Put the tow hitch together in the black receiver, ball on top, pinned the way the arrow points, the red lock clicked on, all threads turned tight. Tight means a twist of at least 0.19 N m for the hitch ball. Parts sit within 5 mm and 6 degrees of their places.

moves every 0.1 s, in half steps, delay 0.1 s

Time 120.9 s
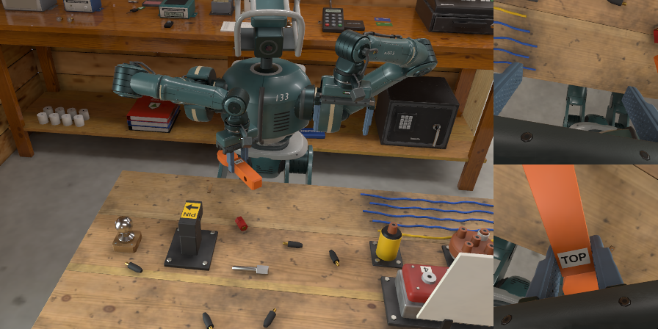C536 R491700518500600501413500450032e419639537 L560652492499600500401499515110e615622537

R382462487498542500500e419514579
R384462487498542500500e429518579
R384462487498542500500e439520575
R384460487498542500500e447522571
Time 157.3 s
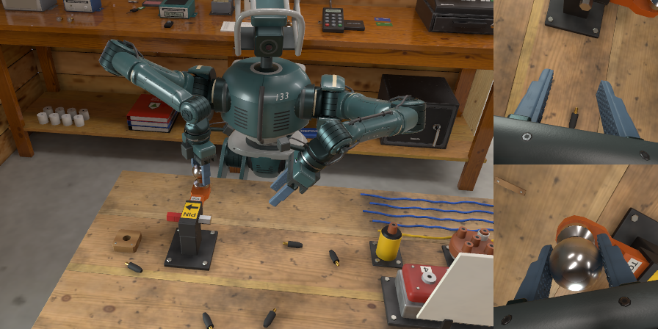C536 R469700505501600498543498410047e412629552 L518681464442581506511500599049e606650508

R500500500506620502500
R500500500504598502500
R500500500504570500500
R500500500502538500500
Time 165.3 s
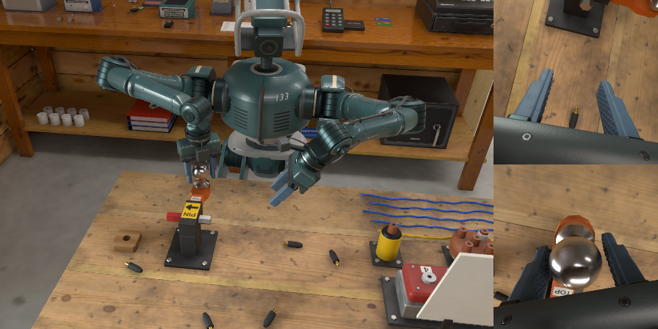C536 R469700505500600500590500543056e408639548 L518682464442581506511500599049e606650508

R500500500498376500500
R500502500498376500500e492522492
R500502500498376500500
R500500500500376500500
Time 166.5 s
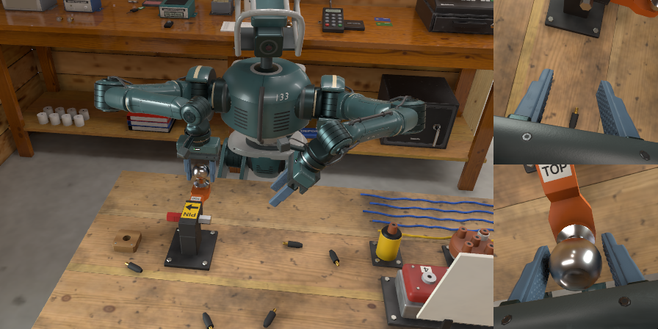C536 R469700505500600500401500513056e405653542 L518682464442581506511500599049e606650508

R500500500498402500500e498512496
R500500500500434500487
R500500500500486500500
R500502500500536500500
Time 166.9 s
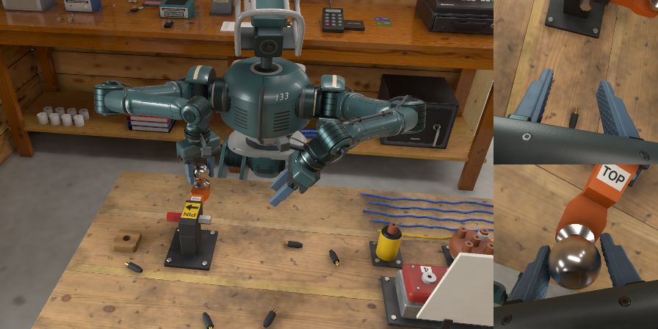C536 R469700505500600500416500446052e404656541 L518681464442581506511500599049e606650508

R498500500500580500500
R498500500502608500500e502478508
R498500500502622502495
R498500500502626502500
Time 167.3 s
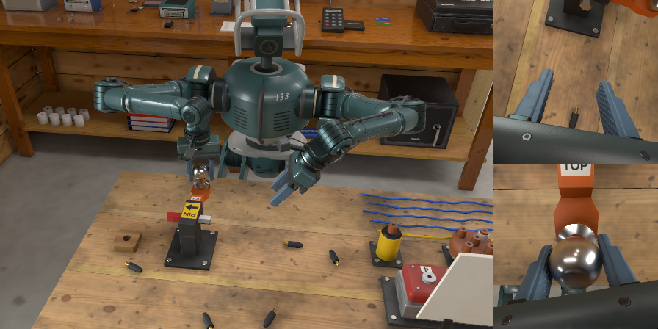C536 R469700505501600500400501501047e404654542 L518682464442581506511500599049e606650508

R498502500502626502500
R498502500502624502500e506476506
R498502500504624502500
R498500500504624502500
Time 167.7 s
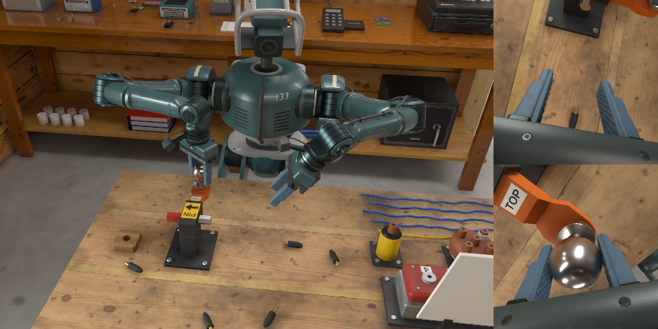C536 R469700505501600499439502579047e404650544 L518681464442581506511500599049e606650508

R500500500504626502500e510476504
R500500500504626502500
R500500500504624500500
R500500500504624498500e508476508
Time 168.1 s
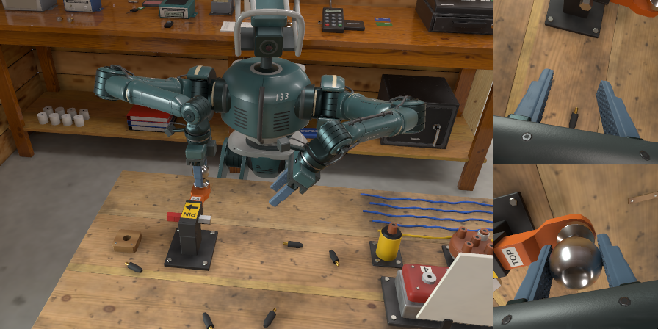C536 R469700505500600499524501597047e405645546 L518682464442581506511500599049e606650508

R500500500504624498500
R500500500504624498500
R500500498502624498500e510474508
R500500498502624500500
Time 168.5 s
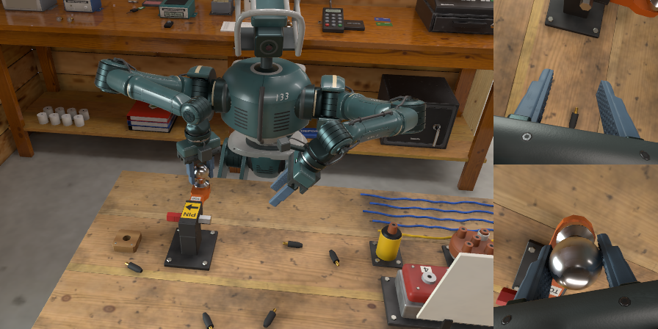C536 R469700505500600500590500543047e407641547 L518681464442581506511500599049e606650508

R500500498502626500500
R500500498502626500500e514472512
R500500498500624502500
R500500498502624502500
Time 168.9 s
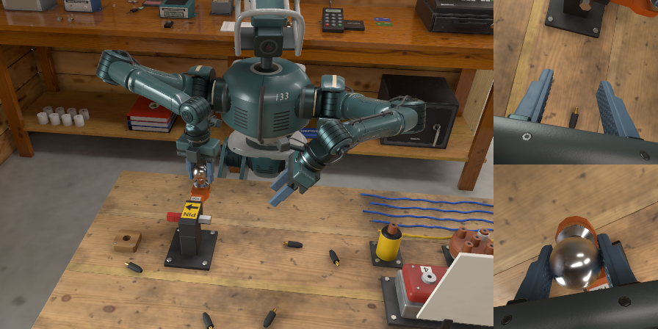C536 R469700506501600500594499466047e409635550 L518682464442581506511500599049e606650508

R500500498502624502500e522466510
R500500498504624502500
R500500500504624502500
R500502500504620500500e530464510
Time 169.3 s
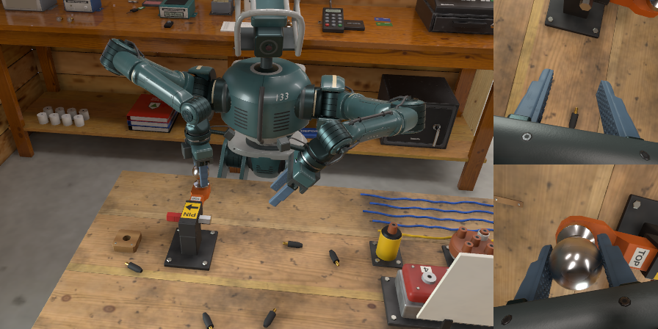C536 R469700505501600499533498406047e412629552 L518681464442581506511500599049e606650508

R500500500504598500500
R500500500504570500500
R500500500502538500500
R500500500502514500500
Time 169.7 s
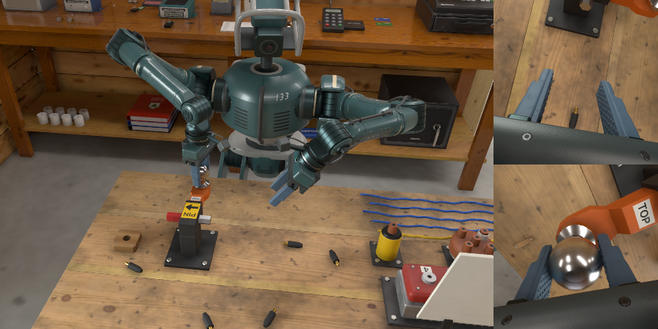C536 R469700505500600499460499408047e417622555 L518682464442581506511500599049e606650508

hold
hold
R500500500502476500510
R500500500502450500509
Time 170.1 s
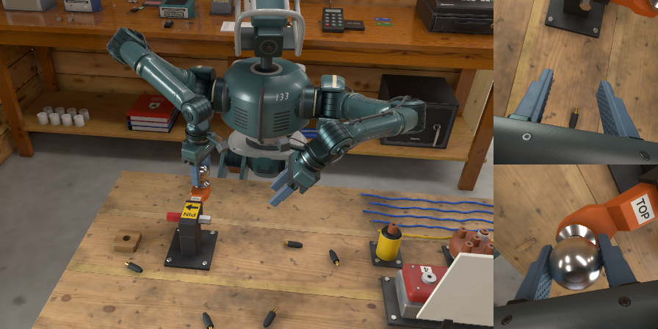C536 R469700505499600499459499409047e418622555 L518682464442581506511500599049e606650508

R500500500502420498500
R500500500500402498500
R500500500500392500500
R500500500498390500500e482526490
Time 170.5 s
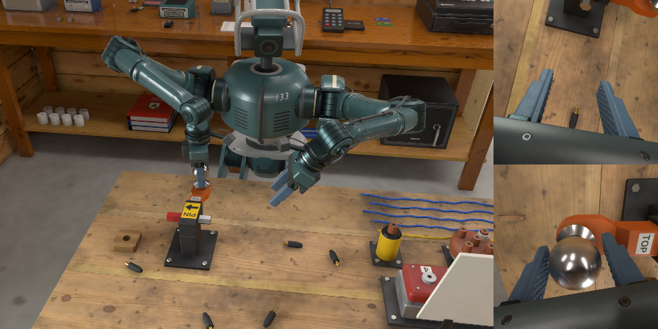C536 R469700505500600500508500400056e414627553 L518682464442581506511500599049e606650508

R500500500498388500500
R500500500500388500500
R500500500500390500500
R500500500498390500500e488524492
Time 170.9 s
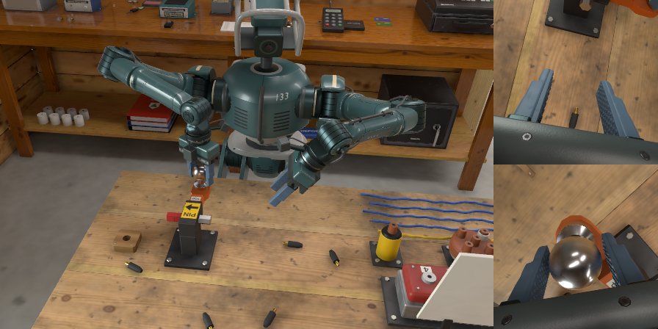C536 R469700505500600500583500444056e410633550 L518682464442581506511500599049e606650508

R500500500498390500500
R500500500500388500500
R500500500500388500500e488524492
R500500500500390498500
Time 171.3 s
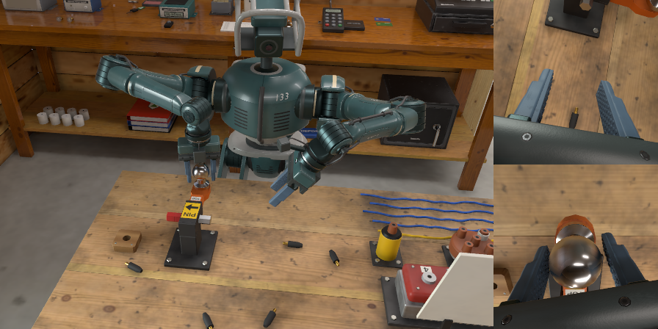C536 R469700505500600500598500521056e408638548 L518682464442581506511500599049e606650508

R500500500498390498500
R498502500498390500500e494518494
R500500500498388500500
R500500500500392500500
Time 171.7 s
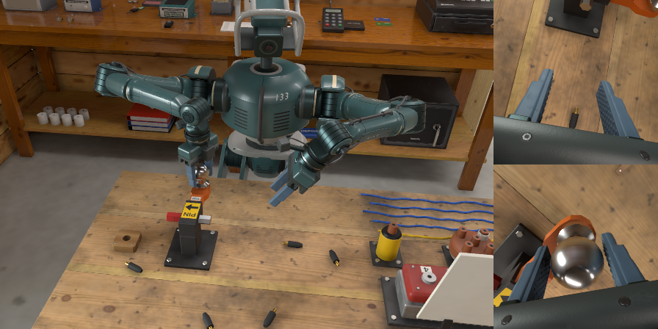C536 R469700505500600500554500584056e406643546 L518682464442581506511500599049e606650508

R500500500500410500500
R500500500500438500487
R500500500500486500500e500496502
R500500500500534500500
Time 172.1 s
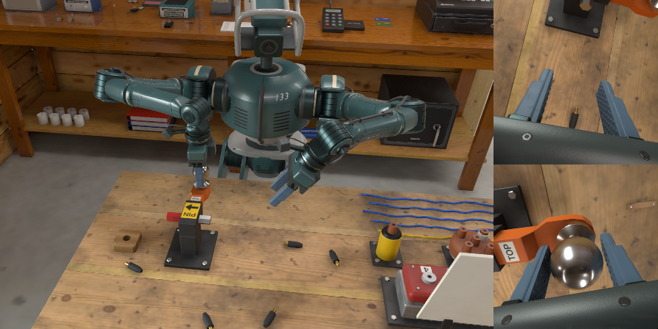C536 R469700505500600500501500600049e405647545 L518682464442581506511500599049e606650508

R500500498500576500500
R500500498500600500500
R500500498500610502495e506476508
R500500498502612502500
